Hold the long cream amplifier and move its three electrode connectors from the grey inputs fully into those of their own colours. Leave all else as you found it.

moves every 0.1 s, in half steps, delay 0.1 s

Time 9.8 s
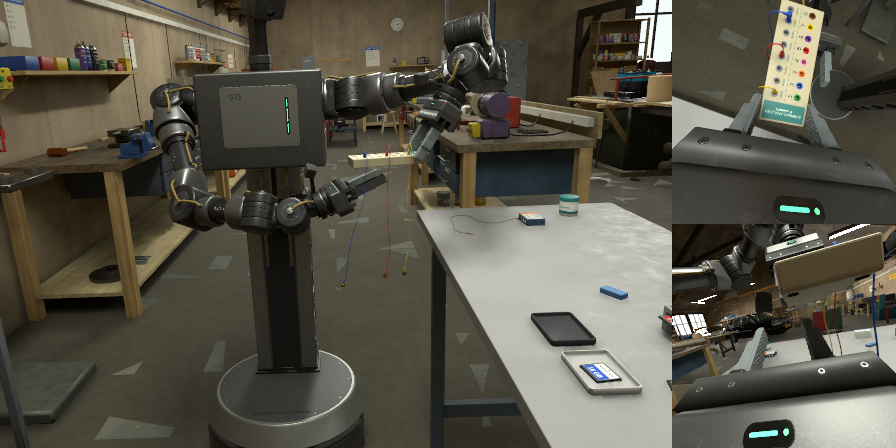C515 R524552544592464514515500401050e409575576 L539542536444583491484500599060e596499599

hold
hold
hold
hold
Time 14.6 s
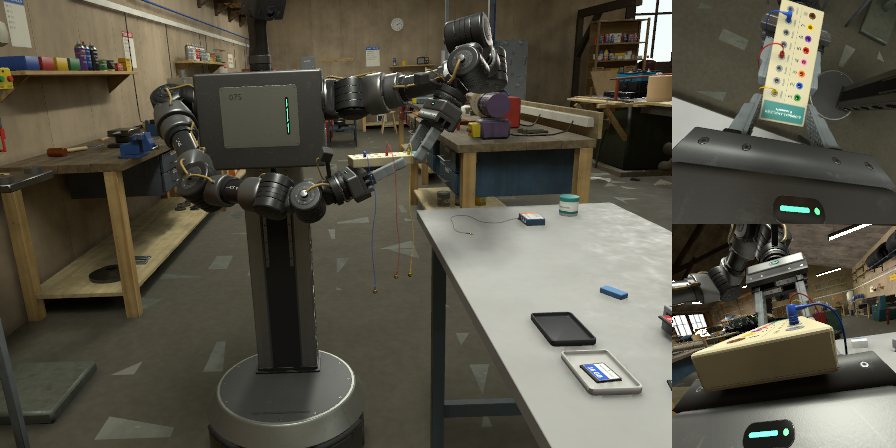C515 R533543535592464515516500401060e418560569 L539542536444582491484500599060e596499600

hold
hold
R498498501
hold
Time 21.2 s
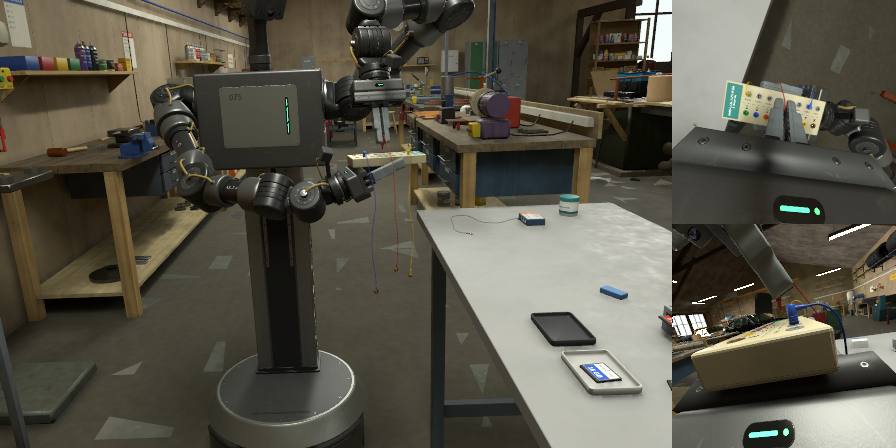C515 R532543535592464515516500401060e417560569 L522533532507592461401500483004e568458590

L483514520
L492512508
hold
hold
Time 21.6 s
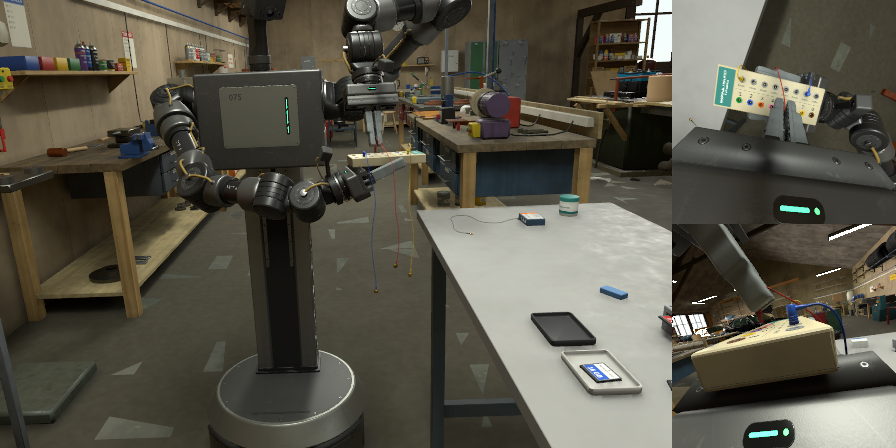C515 R532543535592464515516500401060e417560569 L520535535506592462401500483004e567458589

L501500502
hold
hold
hold
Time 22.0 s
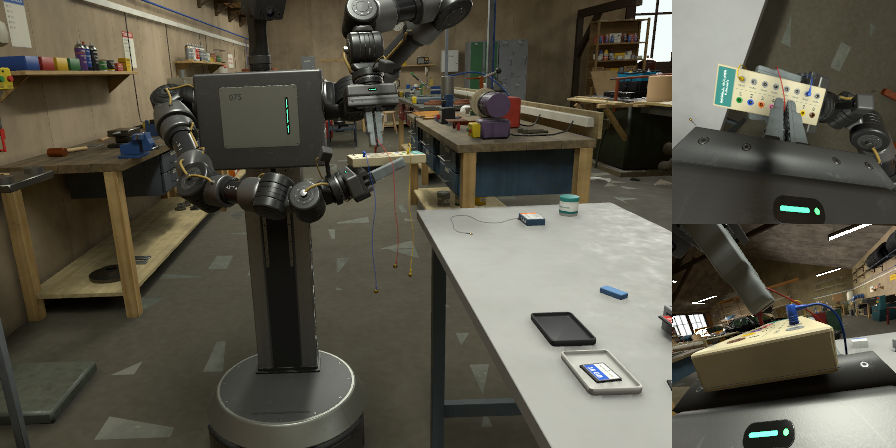C515 R532542535592464515516500401060e417560569 L520535535506592462401500483004e567458589

hold
hold
L498502501
L498504501
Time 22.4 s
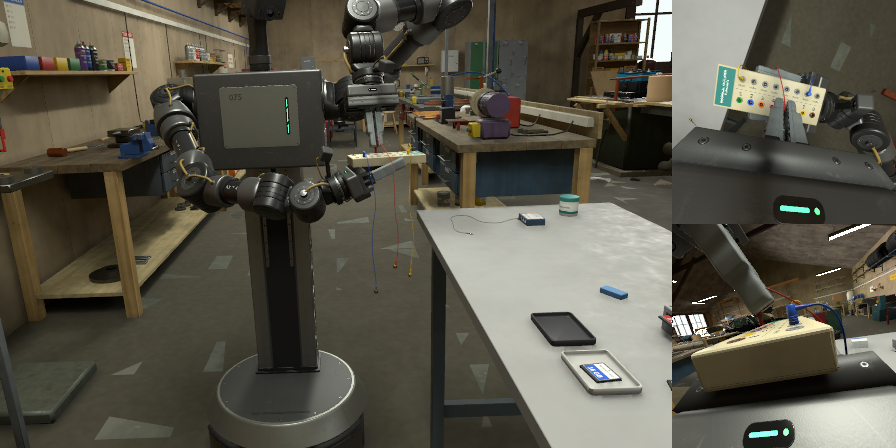C515 R532542535592464515516500401060e417560569 L520536535506592462401500483004e567458589

L498506501
R500498500 L498508501
R500496500501500502500 L498512501
R503494501 L498516501
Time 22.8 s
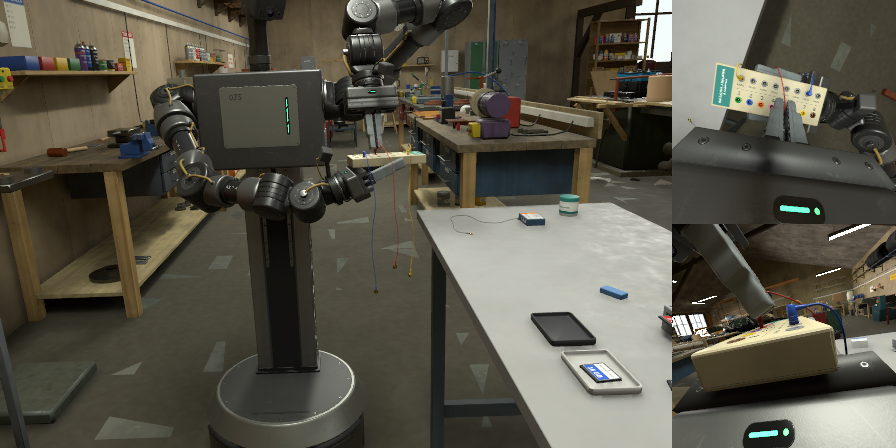C515 R532543535592464514516500401060e417560569 L520537535507592462401500483004e567459588

R503490501501500502500 L499518503
L501518502
L501516502
R503488503501500502500
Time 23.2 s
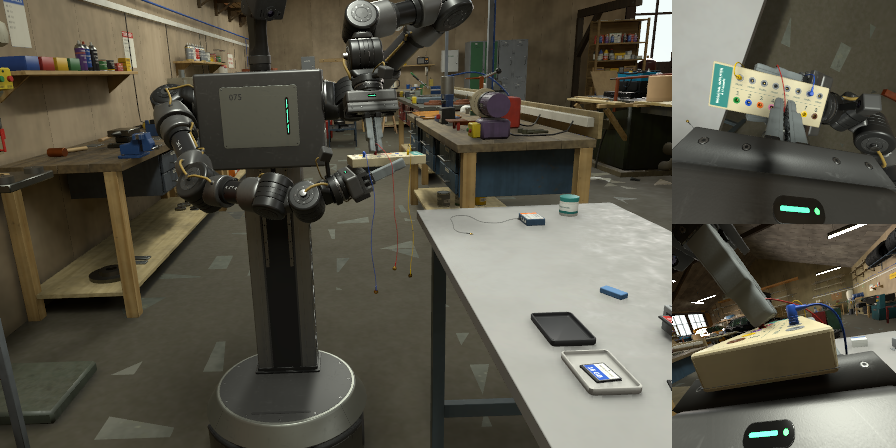C515 R532543535592464514516501401060e417560569 L520539535506592461401500483004e568459588

R503488503
hold
hold
hold
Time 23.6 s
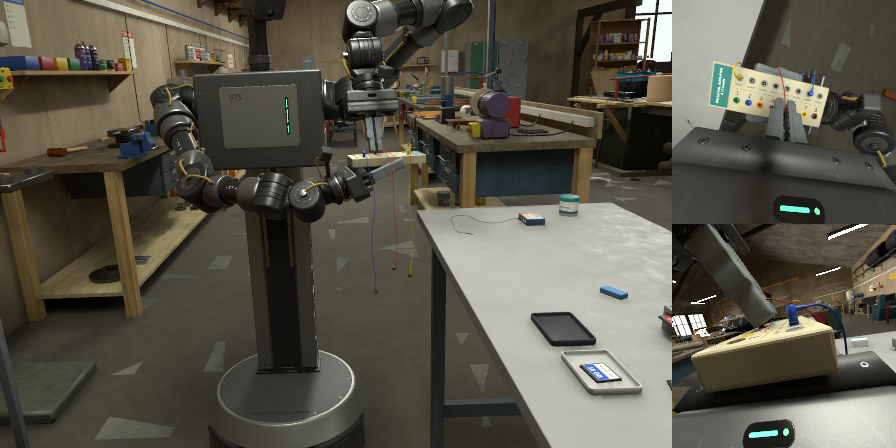C515 R532543535592464514516501401060e417560569 L520538535507592461401500483004e568459588

hold
hold
R503494501501500502500 L500506500
R500498500500500500500 L500500500503500501511
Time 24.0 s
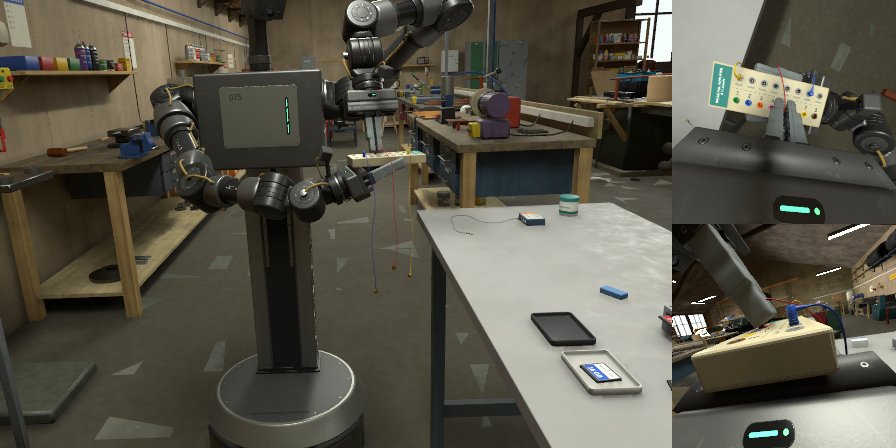C515 R532542535592464515516500401060e417560569 L520538535507592461401500483004e568459588

hold
R500504500
L500502500
R497504499500500500500 L500496500
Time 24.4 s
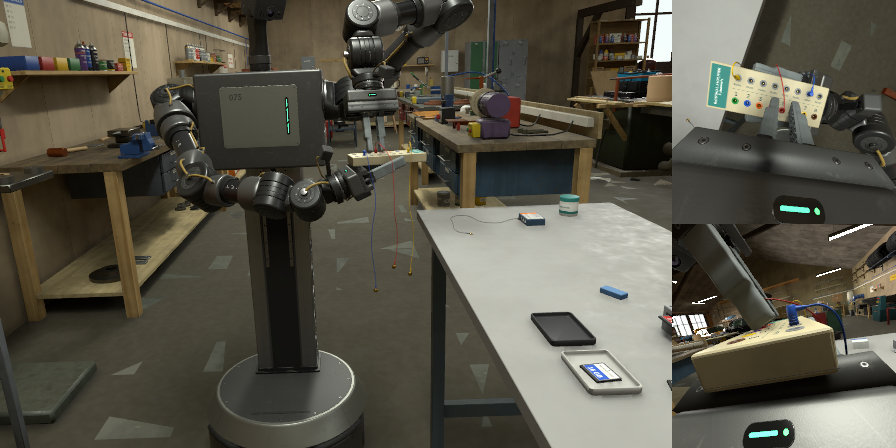C515 R533542535592464515516500401060e417560569 L520538535506592462401500483015e568459588

L498482501
L498464501
L493450494
L487446486e475462517
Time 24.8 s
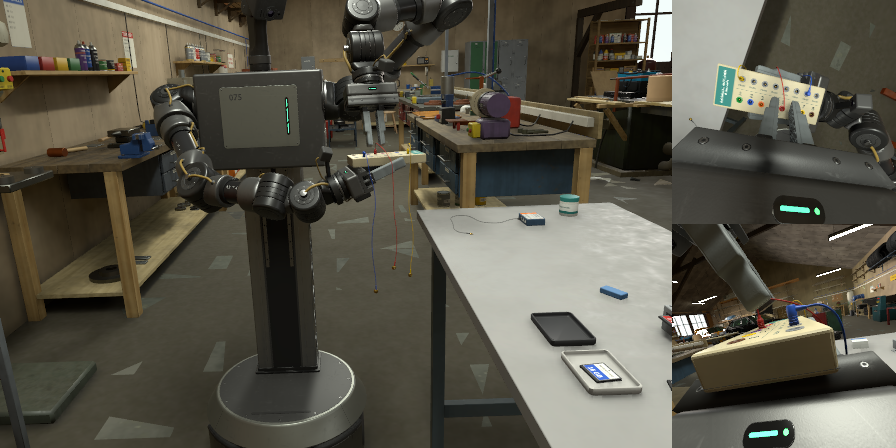C515 R532542535592464515516500401060e417560569 L520532534506592462401500483015e567457590

R500500500 L477462471e461466501
L468488459497500499500
L469524463
L480548474
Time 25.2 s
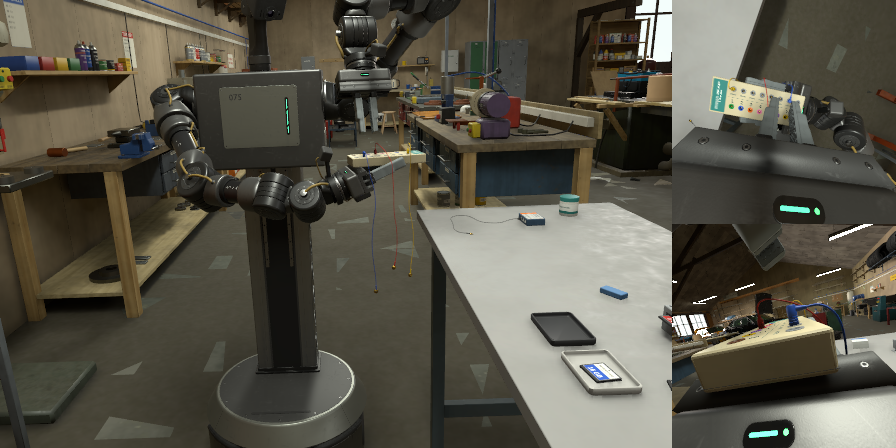C515 R532542535592464515516500401060e417560569 L514529528506592461401500483015e560453587

L493550488500502500500
L499540498
L499522503
L497510503
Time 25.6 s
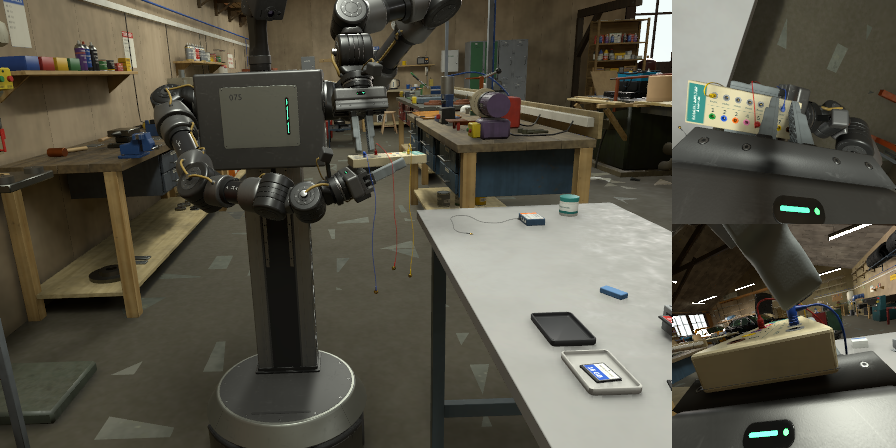C515 R533543535592464515516500401060e417560569 L513538526506592461401500484015e559457583

hold
hold
hold
L500500500500500500485
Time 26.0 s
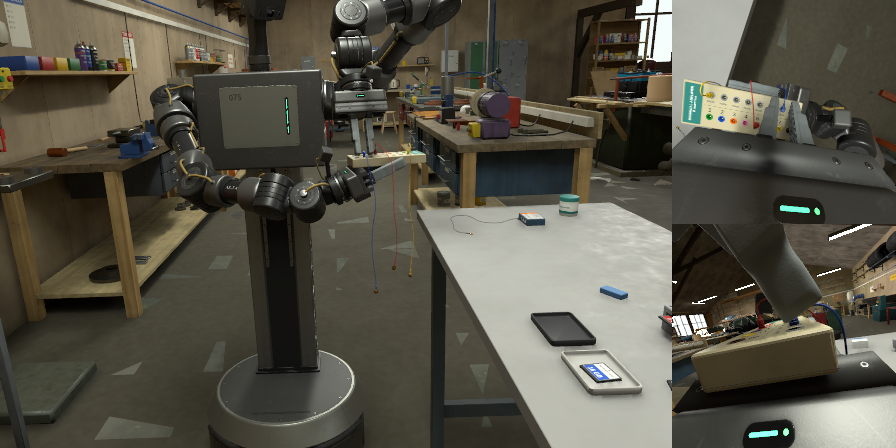C515 R532543535592464515516500401060e417560569 L513538526506592461401500484015e559458582

hold
hold
hold
hold
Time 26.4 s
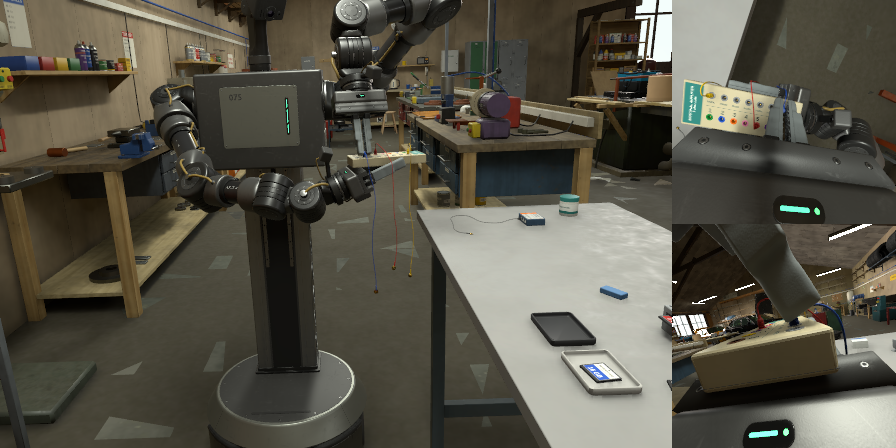C515 R532543535592464515516500401060e417560569 L513538526506592461401500484004e559458582

hold
hold
hold
hold
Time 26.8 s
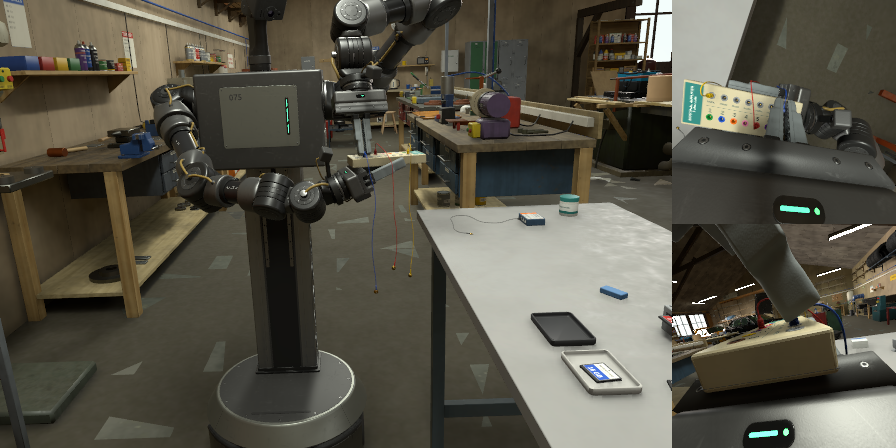C515 R532543535592464515516500401060e417560569 L513538526506592461401500484004e559458582

hold
L501492502
L501486502
L498478501
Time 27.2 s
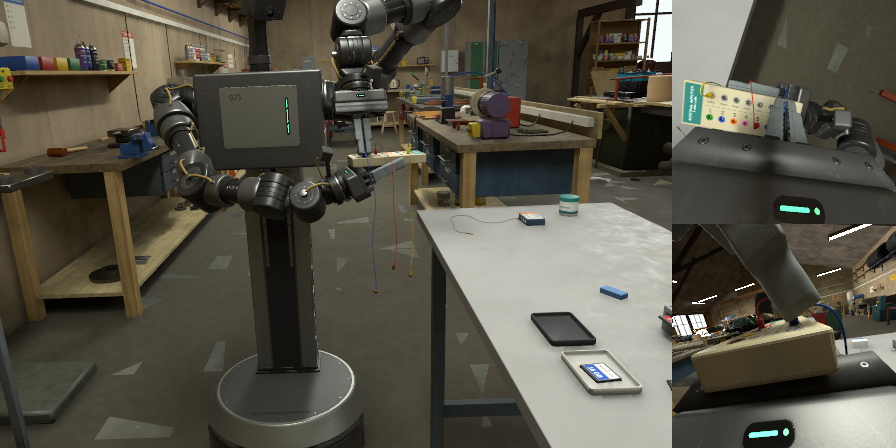C515 R533542535592464515516500401060e417560568 L513537526506592462401500484004e560457583

L498470501
L504458505498504501500
L518454512500510500500e522482536
L541462524500520500500e550496551
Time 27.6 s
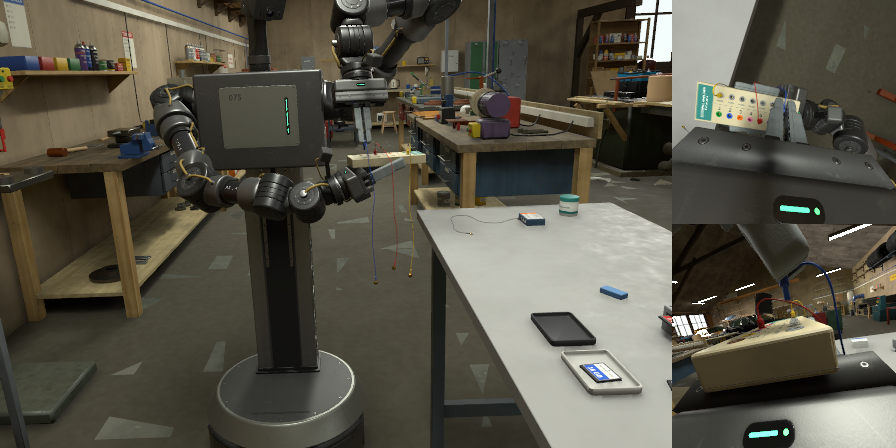C515 R532543535592464515516500401060e417560569 L514530527505592461401500487004e561455587

L559478536500532500500e576516561
L570498542500538500500e591538566
L569512540500536500500
L551532528502528499500
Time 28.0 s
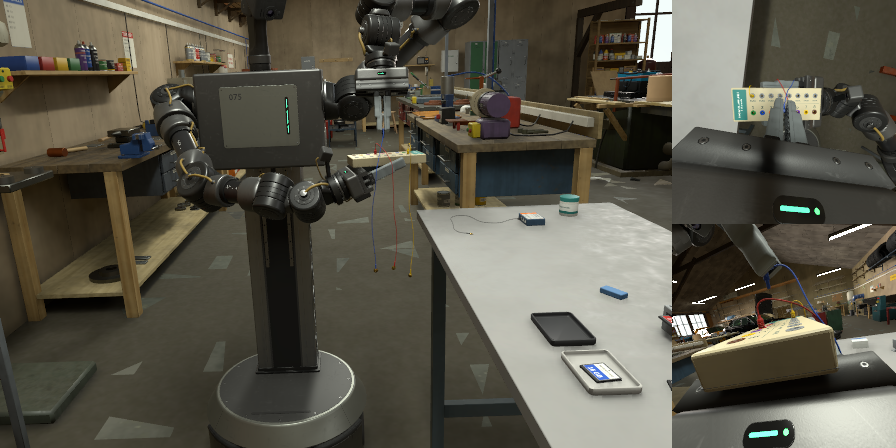C515 R533543535592464515516500401060e417560569 L527528535495592461401500511004e578461600

L529544518502516499500
L509538507
L501522502500502500500
hold
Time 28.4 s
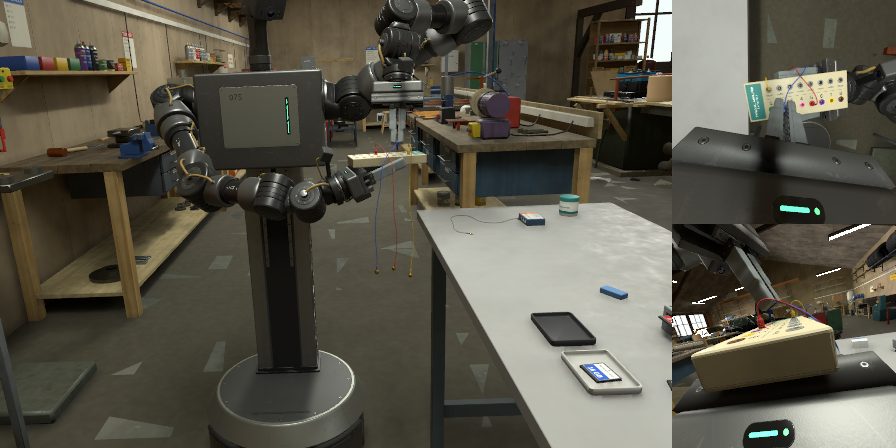C515 R532543535592464515516500401060e417560569 L531535537493592462402500518004e583466602

hold
hold
L498500501
hold
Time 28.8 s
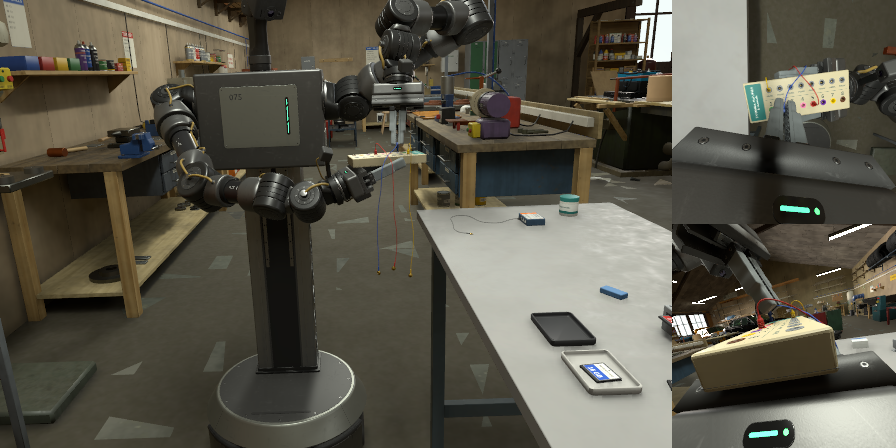C515 R532543535592464515516500401060e417560569 L531536537492592462402500519004e584467602

hold
hold
hold
hold
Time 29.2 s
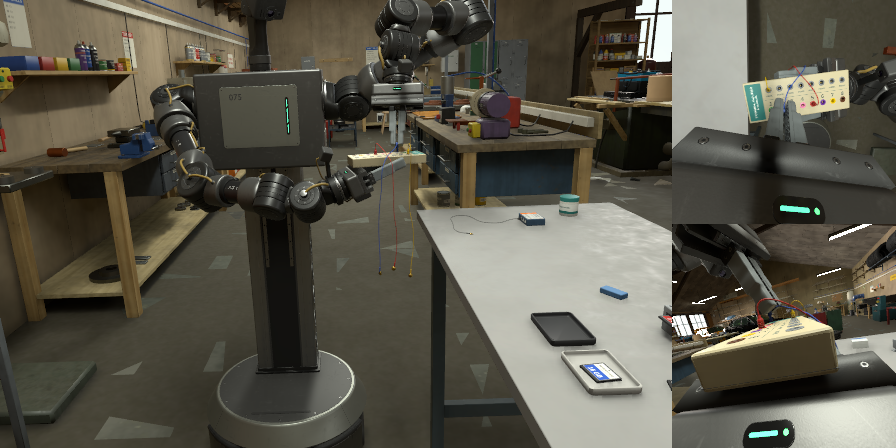C515 R532543535592464515516500401060e417560569 L531536537492592462402500519004e584467601

hold
hold
hold
hold
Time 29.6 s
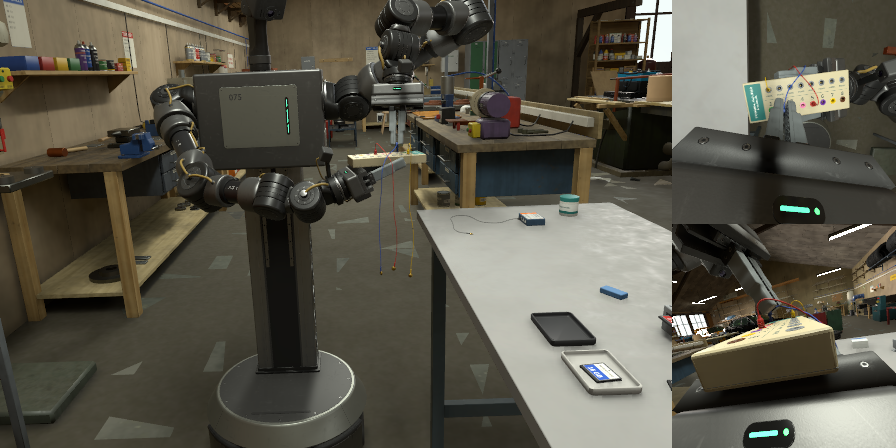C515 R532543535592464515516500401060e417560569 L531536537492592462402500519004e584467601

hold
hold
hold
hold
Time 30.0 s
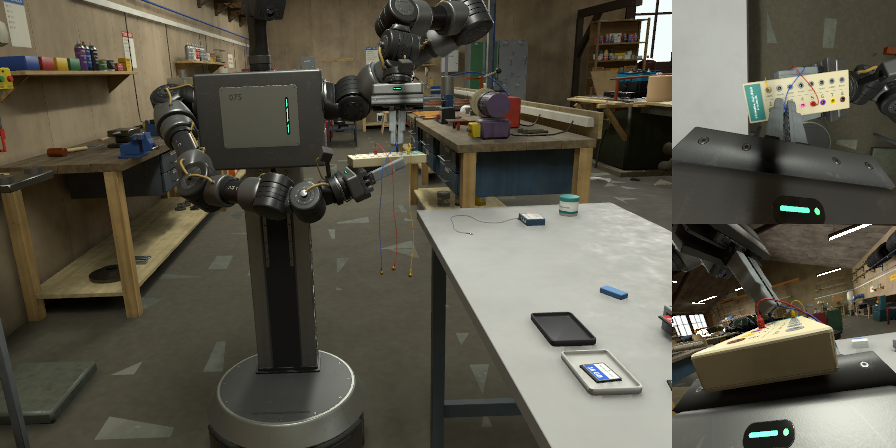C515 R532543535592464515516500401060e417560569 L531536537492592462402500519004e584467601

hold
hold
hold
hold
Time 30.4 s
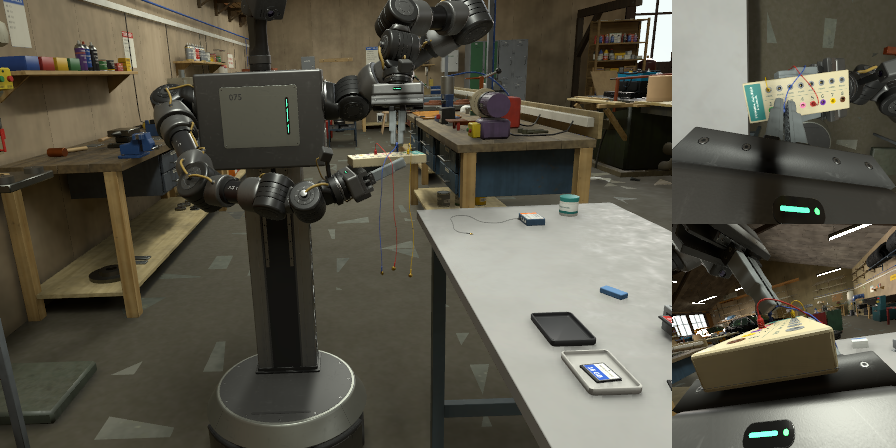C515 R532543535592464515516500401060e417560569 L531536537492592462402500519004e584467601

hold
hold
hold
hold
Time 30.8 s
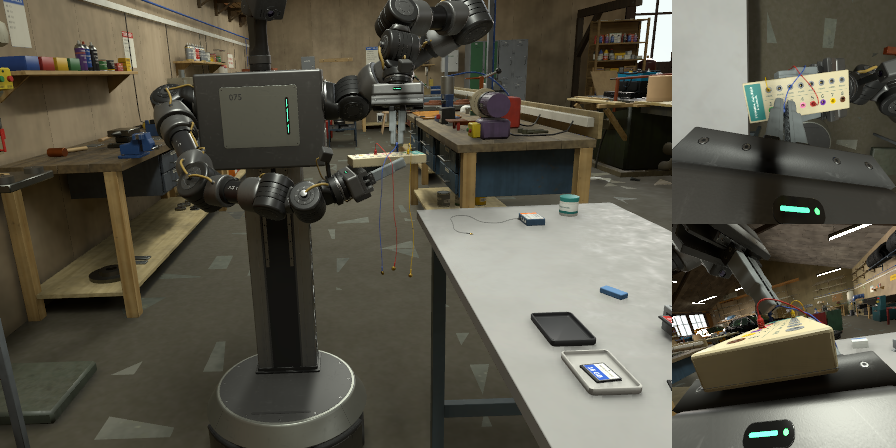C515 R532543535592464515516500401060e417560569 L531536537492592462402500519004e584467601

L498500501
L498504501
L498506501
R500498500 L500508500
R501496502 L500512500
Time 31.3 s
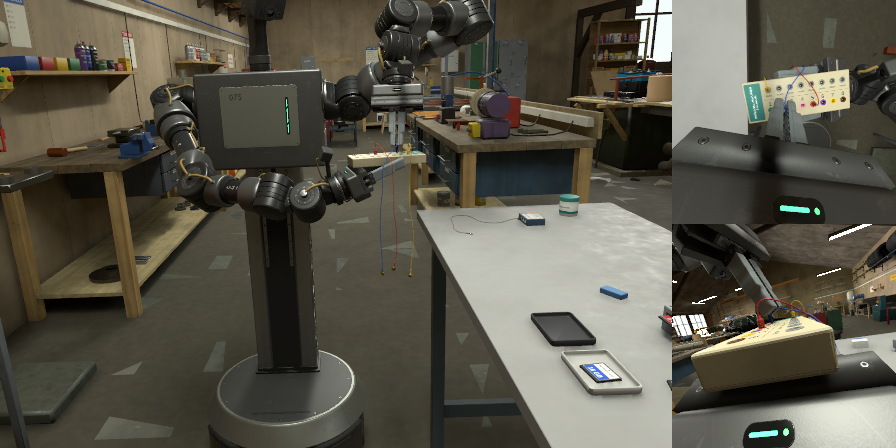C515 R532543535592464515516500401060e417560569 L531536537492592462402500519004e584468601

R501492502501500497500 L500516500
R501488502 L498518501
R502486504502500495500 L498518501
R502486504 L499516503
